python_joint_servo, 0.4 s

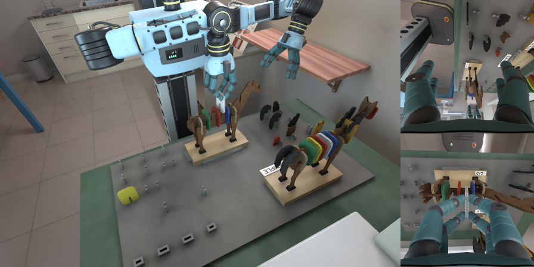R joints 105 16 -87 95 106 -93 -11, 411 17 1055, 0 4 -100, -2 100 4, 0, tips 18 -8 130, 19 7 130, -19 6 130, -19 -8 130. L joints 99 100 -84 127 -62 87 38, 341 304 1036, 6 -42 -91, 99 14 0, 112, tips 19 66 131, 19 -66 131, -19 -66 131, -19 66 131. Torso joints 677. Base. Camera 922 -252 1419, -69 25 -68, 40 91 -7
right.servo_j([1.838, 0.283, -1.518, 1.663, 1.846, -1.631, -0.192])
right.gripper.move(0.000)
right.move_thumb(0.018, -0.008, 0.130)
right.move_index(0.019, 0.007, 0.130)
right.move_middle(-0.019, 0.006, 0.130)
right.move_ring(-0.019, -0.008, 0.130)
left.servo_j([1.723, 1.739, -1.460, 2.223, -1.087, 1.524, 0.671])
left.gripper.move(0.112)
left.move_thumb(0.019, 0.066, 0.131)
left.move_index(0.019, -0.066, 0.131)
left.move_middle(-0.019, -0.066, 0.131)
left.move_ring(-0.019, 0.066, 0.131)
torso.move(0.677)
base.move(0.000, 0.000, 0.000)

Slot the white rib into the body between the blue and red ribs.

right.servo_j([1.818, 0.286, -1.534, 1.675, 1.826, -1.611, -0.189])
right.move_thumb(0.018, 0.018, 0.112)
right.move_index(0.019, -0.034, 0.093)
right.move_middle(-0.019, -0.034, 0.094)
right.move_ring(-0.019, 0.032, 0.094)
left.servo_j([1.723, 1.737, -1.461, 2.221, -1.088, 1.524, 0.670])
